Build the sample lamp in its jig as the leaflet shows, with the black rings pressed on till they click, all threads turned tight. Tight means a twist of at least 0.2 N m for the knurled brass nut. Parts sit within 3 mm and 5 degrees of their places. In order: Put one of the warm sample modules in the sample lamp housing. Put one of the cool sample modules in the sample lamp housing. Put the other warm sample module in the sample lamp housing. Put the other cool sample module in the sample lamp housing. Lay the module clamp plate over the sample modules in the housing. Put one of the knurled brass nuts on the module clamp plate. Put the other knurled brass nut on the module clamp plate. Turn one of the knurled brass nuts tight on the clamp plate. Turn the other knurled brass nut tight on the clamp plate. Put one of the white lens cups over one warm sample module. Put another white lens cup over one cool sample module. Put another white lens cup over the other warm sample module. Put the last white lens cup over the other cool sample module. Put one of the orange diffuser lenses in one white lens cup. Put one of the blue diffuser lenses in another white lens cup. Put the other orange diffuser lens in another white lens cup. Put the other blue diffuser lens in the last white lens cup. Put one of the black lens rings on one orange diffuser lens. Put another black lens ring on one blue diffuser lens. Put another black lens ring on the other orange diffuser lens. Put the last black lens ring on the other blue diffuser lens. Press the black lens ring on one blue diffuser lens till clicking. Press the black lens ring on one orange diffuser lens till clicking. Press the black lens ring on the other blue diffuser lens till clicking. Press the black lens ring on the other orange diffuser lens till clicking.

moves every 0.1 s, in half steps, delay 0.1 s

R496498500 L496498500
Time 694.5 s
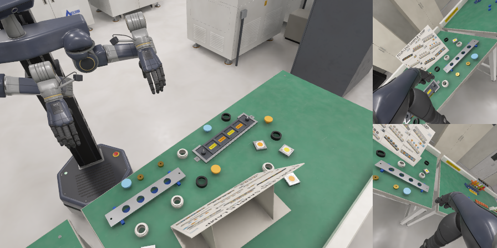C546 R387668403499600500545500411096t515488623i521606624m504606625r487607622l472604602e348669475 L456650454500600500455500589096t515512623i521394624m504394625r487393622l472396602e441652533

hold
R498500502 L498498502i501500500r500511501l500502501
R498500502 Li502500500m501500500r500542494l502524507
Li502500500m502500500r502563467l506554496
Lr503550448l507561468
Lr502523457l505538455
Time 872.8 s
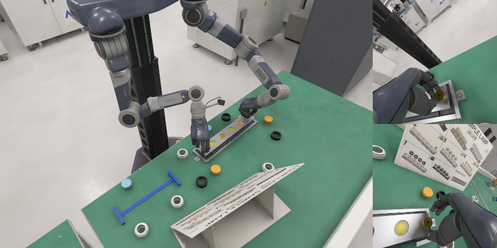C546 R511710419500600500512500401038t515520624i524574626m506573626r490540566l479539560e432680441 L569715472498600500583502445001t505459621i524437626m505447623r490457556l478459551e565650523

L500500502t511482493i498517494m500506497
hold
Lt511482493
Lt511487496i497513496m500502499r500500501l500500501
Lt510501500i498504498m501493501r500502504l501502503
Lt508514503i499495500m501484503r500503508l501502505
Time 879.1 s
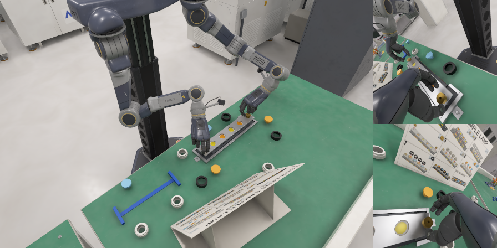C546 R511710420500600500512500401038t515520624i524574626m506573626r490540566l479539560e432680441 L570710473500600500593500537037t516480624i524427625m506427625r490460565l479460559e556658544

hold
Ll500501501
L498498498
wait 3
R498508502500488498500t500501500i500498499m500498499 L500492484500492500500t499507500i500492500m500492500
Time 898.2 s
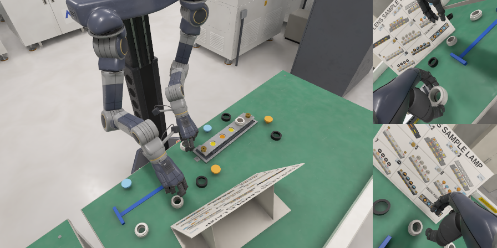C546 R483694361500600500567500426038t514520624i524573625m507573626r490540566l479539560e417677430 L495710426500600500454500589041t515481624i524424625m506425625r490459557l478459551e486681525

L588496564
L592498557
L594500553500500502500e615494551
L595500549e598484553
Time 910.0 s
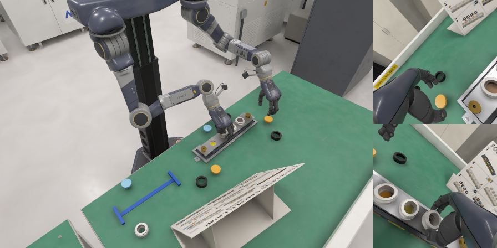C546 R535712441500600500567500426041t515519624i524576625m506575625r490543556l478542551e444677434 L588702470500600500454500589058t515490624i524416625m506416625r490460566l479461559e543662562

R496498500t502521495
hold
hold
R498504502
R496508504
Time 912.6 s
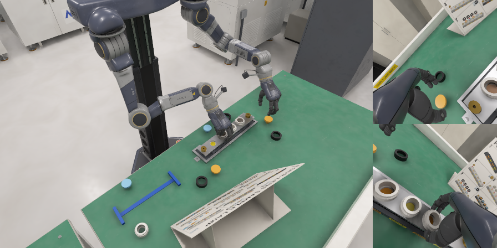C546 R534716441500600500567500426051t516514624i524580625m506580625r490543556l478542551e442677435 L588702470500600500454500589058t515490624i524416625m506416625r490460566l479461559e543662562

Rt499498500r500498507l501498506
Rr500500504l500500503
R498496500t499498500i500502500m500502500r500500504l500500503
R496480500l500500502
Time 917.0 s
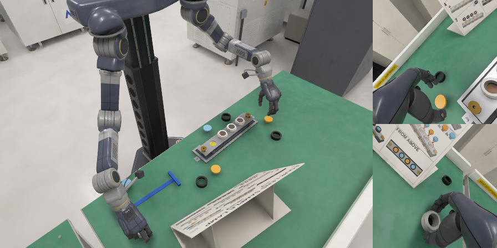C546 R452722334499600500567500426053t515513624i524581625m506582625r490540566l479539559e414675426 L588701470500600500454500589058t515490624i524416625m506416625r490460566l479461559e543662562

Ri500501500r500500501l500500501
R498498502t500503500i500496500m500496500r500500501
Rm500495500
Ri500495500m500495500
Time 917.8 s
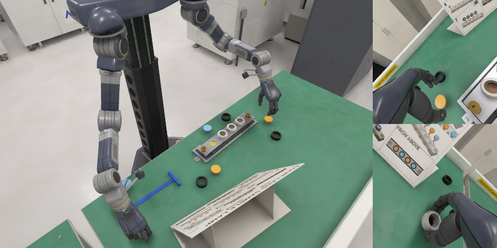C546 R452722334499600500567500426044t515517624i524576625m506576625r490540566l479539560e414675426 L588701470500600500454500589058t515490624i524416625m506416625r490460566l479461559e543662562

Rt502522495i499490498m500491497l501501497
Rt501522495i499487498m500489497r500500497
Rm500488497r500500497l500500498
Rr500500497l500500498
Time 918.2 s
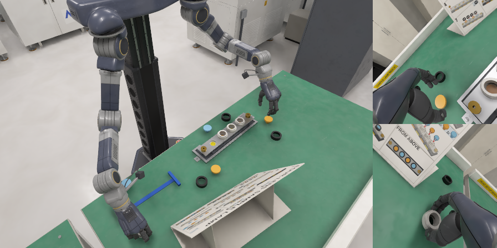C546 R452722334499600500567500426041t515519624i524575625m506575625r490540562l479540556e414675426 L588701470500600500454500589058t515490624i524416625m506416625r490460566l479461559e543662562

Rm500489497r500500497l500500498
hold
R500496502t502522495r500500497l500501498
R500478502
R500458504
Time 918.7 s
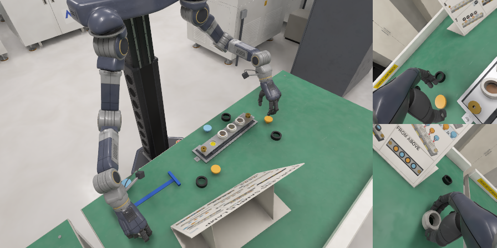C546 R452721334499600500567500426041t515519624i525575625m506575625r490540559l479540554e414675426 L588701470500600500454500589058t515490624i524416625m506416625r490460566l479461559e543662562

R506442512r499501498l500501498
R517438526
R535454551
R552472575r500502499
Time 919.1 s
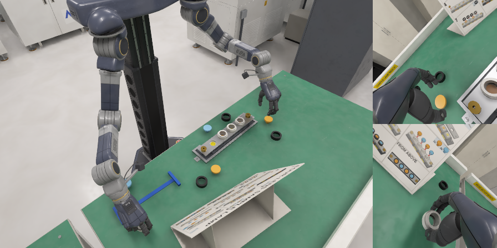C546 R455709338499600499567500426041t515519624i525575625m506575625r490541556l478542552e415676429 L588701470500600500454500589058t515490624i524416625m506416625r490460566l479461559e543662562

R560486584
R562494584
R560498584
R560498584
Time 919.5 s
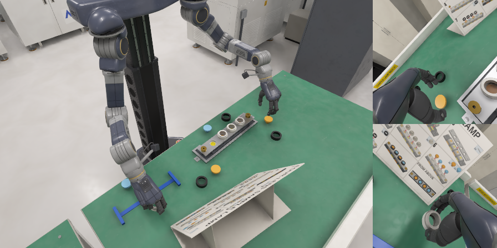C546 R468707356499600499567500426041t515519624i525575625m506575625r490542556l478542551e419681442 L588702470500600500454500589058t515490624i524416625m506416625r490460566l479461559e543662562

R558500584
R558500584
R558500584
R560500584
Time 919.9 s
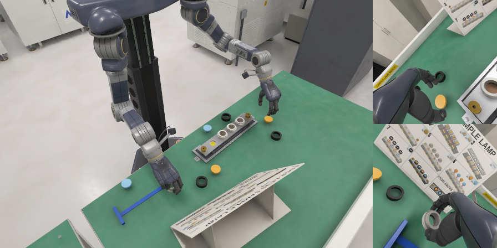C546 R482707375499600499567500426041t515519624i525575625m506575625r490542556l478542551e422682454 L588702470500600500454500589058t515490624i524416625m506416625r490460566l479461559e543662562

R560500584
R558500582
R558500582
R558500584
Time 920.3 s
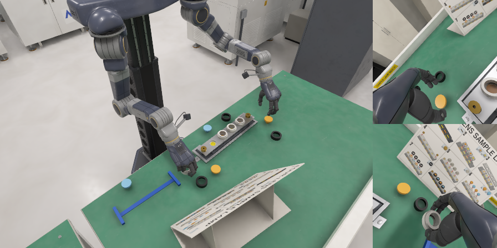C546 R496707393499600499567500426041t515519624i525575625m506575625r490542556l478542551e422683459 L588702470500600500454500589058t515490624i524416625m506416625r490460566l479461559e543662562

R558500584
R558500582
R558502582e507500452
R558506582502500498500t503522495i498488497
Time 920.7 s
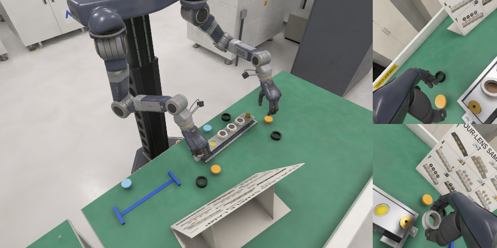C546 R509707412499600499567500426041t515519624i525575625m506575625r490542556l478542551e422683454 L588702470500600500454500589058t515490624i524416625m506416625r490460566l479461559e543662562

R552510575
R546514567
R533522549
R521524531
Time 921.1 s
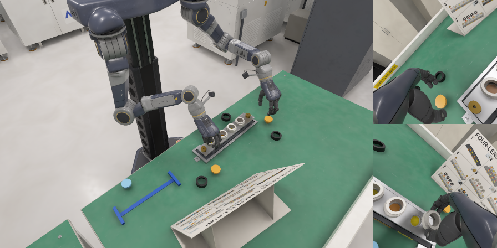C546 R521710427500600500567500426041t516519624i524575625m506575625r490542556l478542551e428681443 L588702470500600500454500589058t515490624i524416625m506416625r490460566l479461559e543662562

R508516516
hold
hold
hold
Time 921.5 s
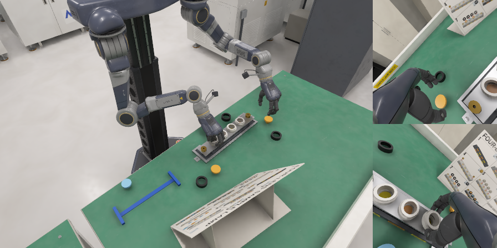C546 R523713430500600500567500426041t516519624i524575625m506575625r490542556l478542551e429681443 L588702470500600500454500589058t515490624i524416625m506416625r490460566l479461559e543662562

hold
R496502502
R496504502
R496506502
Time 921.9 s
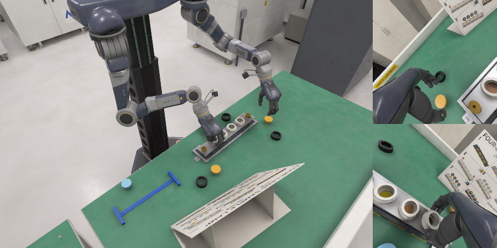C546 R523713431500600500567500426041t516519624i524575625m506575625r490542556l478542551e428681443 L588702470500600500454500589058t515490624i524416625m506416625r490460566l479461559e543662562

R496508500
R494506498
R492502496
R492502494
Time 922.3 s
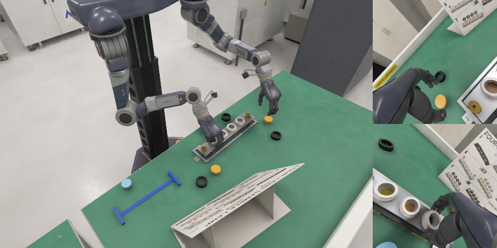C546 R522715430500600500567500426041t516519624i524575625m506575625r490542556l478542551e427682445 L588702470500600500454500589058t515490624i524416625m506416625r490460566l479461559e543662562

R494500494
R496500498t500522495i498488498
R500502502
R500504502
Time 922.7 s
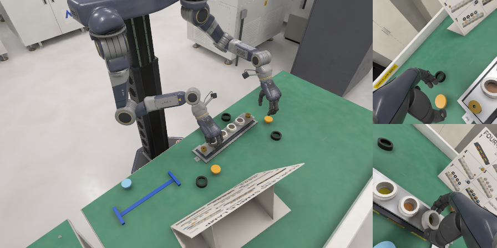C546 R522715430500600500567500426041t516519624i524575625m506574625r490542556l478542551e427682445 L588702470500600500454500589058t515490624i524416625m506416625r490460566l479461559e543662562

R500504502
hold
hold
hold
Rt500511498i499494499m500495499
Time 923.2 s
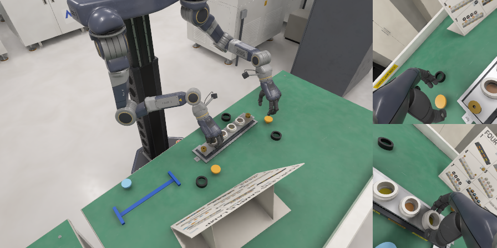C546 R522716430500600500567500426044t516517624i524576626m506575625r490542556l478542551e427682445 L588702470500600500454500589058t515490624i524416625m506416625r490460566l479461559e543662562

Rt501500500i500500501m500499500
Rt500499500i500502500m500501500
Rt500498500i500503500m500503500
Rt500497500i500504500m500504500
Rt500495500i500505500m500506500r500499502l500499501
Ri500503500r500498506l500500503
Rr500499505l501498505
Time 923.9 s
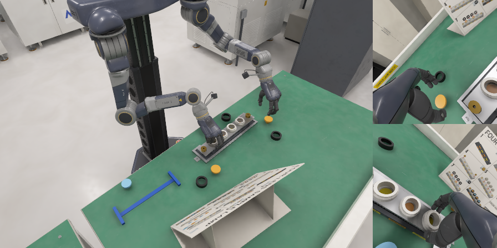C546 R522716430500600500567500426053t516513624i524581626m506581625r490542557l478541552e427682445 L588702470500600500454500589058t515490624i524416625m506416625r490460566l479461559e543662562

Rt499499500r500499503l500499503
Rr500500502l501498503
R498490500t500498500i500502500m500502500r500500502l501499503 L502506500500504500500t500498500i500501500m500501500
R498476500r500500502 L512518500500508500500t500491500i500504500m500504500r500500499l500500499
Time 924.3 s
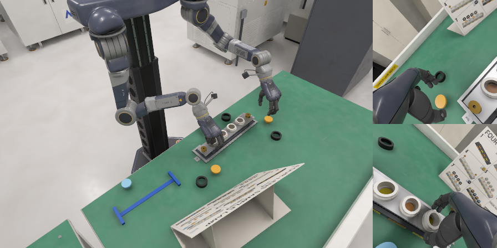C546 R522716430500600500567500426056t515511624i524582625m506582625r490540562l478539556e427682445 L588702470500600500455500589058t515490624i524416625m506416625r490460566l479461559e543662562

R498460500t500499500r500500502l500500502 L520528501500516500500t500497500i500501500m500501500r499500500l500499500
R498446500r500500502e519492467 L522534501500524500500t500490499i500505499m500505499r500500499l500499499
R498438500r500500502l500500501 L522536501500528500500t500502500i500501500m500501500r500500501l500500501
R496438500 L522532499500526498500
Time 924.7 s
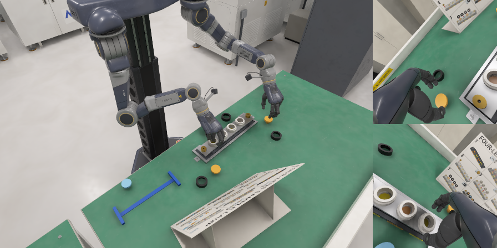C546 R522706430500600500567500426059t515510624i524583625m506584625r490541565l479539559e431680439 L593709470500600500468500595047t515482624i524420625m506420625r490460565l479460559e547659561

R496444500 L516520500498518498500
R498452500 L506508502498508500500
R498468500 L498500502500502500500
hold
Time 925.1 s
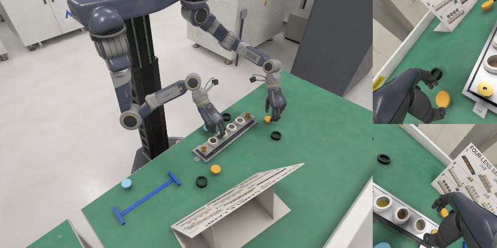C546 R523695430500600500567500426059t515510624i524583625m506584625r490540566l479539559e436678434 L596713470500600500479500598051t515486624i524420625m506420625r490460566l479461560e549659559

R496498500
hold
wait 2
L498514502e502498498
L498528502t500497500i500503500m500503500
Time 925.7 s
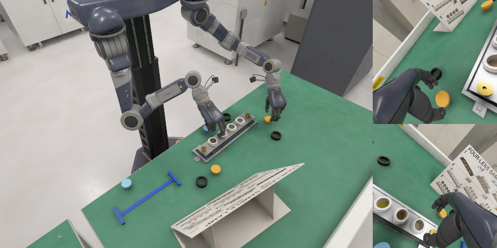C546 R522694430500600500567500426059t515510624i524583625m506584625r490540566l479539559e436678434 L596713470500600500479500598051t515486624i524420625m506420625r490460566l479461560e549658559

L498528500t500495500i500502500m500502500r500500499l500500499
L496524500t500498500i500503500m500502500r499500500l501500500
Lt500495500i500503500m500503500r500500499l500500499
R498498500 L498502500t500501500i500501500m500501500r500500501l500500501
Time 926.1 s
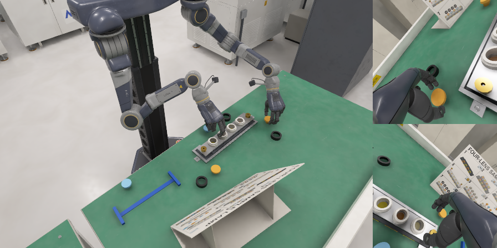C546 R522694430500600500567500426059t515510624i524583625m506584625r490540566l479539559e436678434 L596719470500600500479500598045t515483624i524422625m506422625r490460566l479461559e548660558

hold
Lt500496500i500505500m500505500
Lt500495500m500505500
Li500505500m500505500l500500499
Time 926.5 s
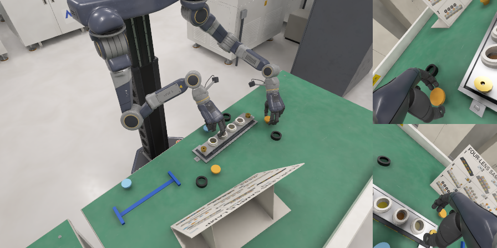C546 R522694430500600500567500426059t515510624i524583625m506584625r490540566l479539559e436678434 L596719470500600500479500598040t515481624i524426626m506426625r490460567l479461560e548660558

Lt500501500i500506500m500505500
Lt500497500i500502500m500501500r500500499
Lt501489498i499504499m500503499r500500498l501500498
Lt501481496i499505498m500504498r500500497l501500497
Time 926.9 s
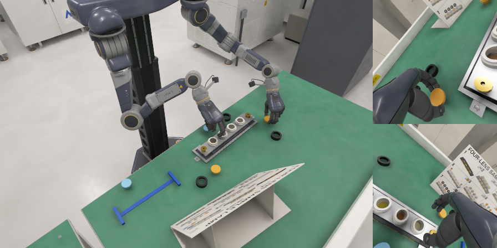C546 R522694430500600500567500426059t515510624i524583625m506584625r490540566l479539559e436678434 L596719470500600500479500598036t515481625i524429626m506429625r490460566l478461559e548660558

Lt501481496i499508498m500507498r500500497
Lt501482496i499510498m500509498r500500497l501499497
Lm500509497r500500497
Lr500500497l500499498
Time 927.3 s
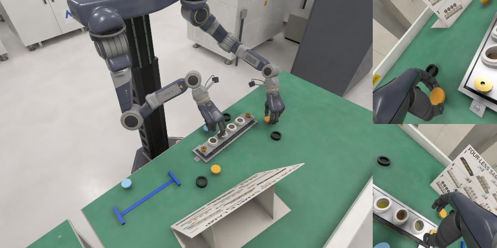C546 R522694430500600500567500426059t515510624i524583625m506584625r490540566l479539559e436678434 L596719470500600500479500598033t515477624i524429625m506429625r490460562l479460556e548660558

Lr500500497l500500498
hold
Lr500499497l500499498
hold
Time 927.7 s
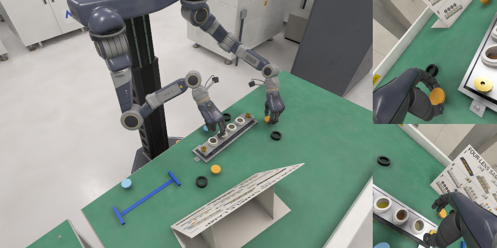C546 R522694430500600500567500426059t515510624i524583625m506584625r490540566l479539559e436678434 L596719470500600500479500598033t515477624i524429625m506429625r490460559l479460553e548660558

hold
Lt502483496r500499499l500499499
hold
hold
L498476500r499499499
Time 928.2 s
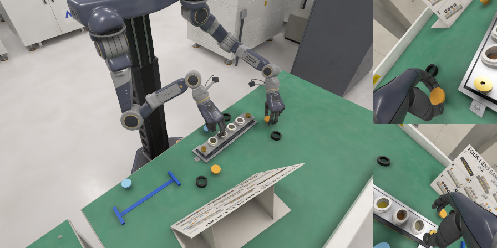C546 R522694430500600500567500426059t515510624i524583625m506584625r490540566l479539559e436678434 L596719470500600500479500598033t515478624i524429625m506429625r490458557l478458551e548660558

L496454500
L488438498
L474430497e512480516
L444444490
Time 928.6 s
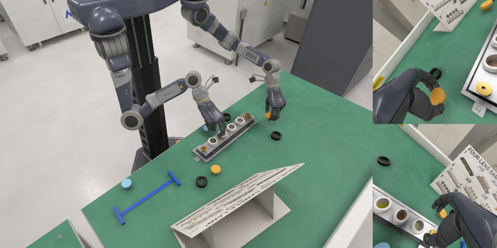C546 R522694430500600500567500426059t515510624i524583625m506584625r490540566l479539559e436678434 L594709470500600500479500598033t515478624i524429625m506429625r490458556l478458551e549657561

L414466484
L399482481
L397494481
L403502483e470520501
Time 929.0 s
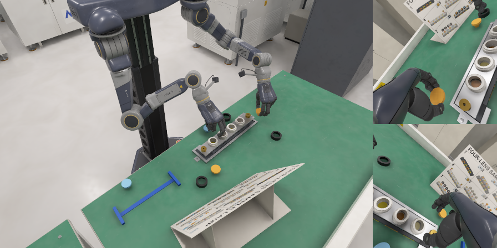C546 R522694430500600500567500426059t515510624i524583625m506584625r490540566l479539559e436678434 L576702466500600500479500598033t515478624i524429625m506429625r490458556l478458551e542661564

L416506486e474518499
L436510488
L454514491
L474508497
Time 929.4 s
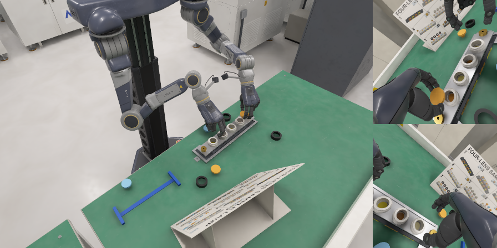C546 R522694430500600500567500426059t515510624i524583625m506584625r490540566l479539559e436678434 L560704463500600500479500598033t516478624i524429625m506429625r490458556l478458551e537665563

L490502498
hold
hold
hold
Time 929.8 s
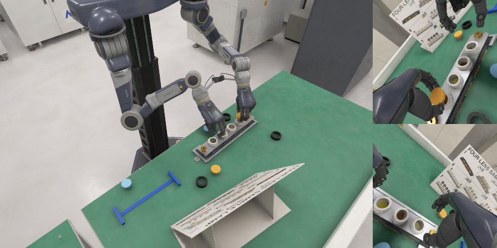C546 R522694430500600500567500426059t515510624i524583625m506584625r490540566l479539559e436678434 L558705463500600500479500598033t516478624i524429625m506429625r490458556l478458551e536665563

hold
L498500502
hold
L498500502
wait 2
L500502500
